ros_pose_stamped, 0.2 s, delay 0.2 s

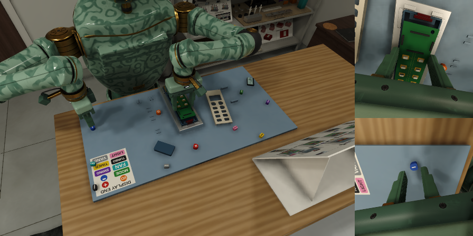R 431 -245 864, 0 0 -100, -99 -17 0, 26. L 502 71 867, 0 0 -100, -6 -100 0, 53. Base. Camera 989 -180 1468, -57 27 -78, 42 91 0
right_pose: {position: {x: 0.4308, y: -0.2451, z: 0.8638}, orientation: {x: -0.765, y: 0.644, z: 0.001, w: 0.002}}
right_gripper: {position: 0.0264}
left_pose: {position: {x: 0.5023, y: 0.0711, z: 0.8667}, orientation: {x: -1.000, y: 0.031, z: 0.001, w: 0.001}}
left_gripper: {position: 0.0531}
base: {forward: 0.0000, left: 0.0000, turn_left: 0.000}

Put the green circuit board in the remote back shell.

right_pose: {position: {x: 0.4308, y: -0.2450, z: 0.8637}, orientation: {x: -0.765, y: 0.644, z: 0.001, w: 0.002}}
left_pose: {position: {x: 0.5025, y: 0.0709, z: 0.8579}, orientation: {x: -1.000, y: 0.027, z: 0.003, w: 0.000}}
left_gripper: {position: 0.0433}
base: {forward: 0.0000, left: 0.0002, turn_left: 0.000}
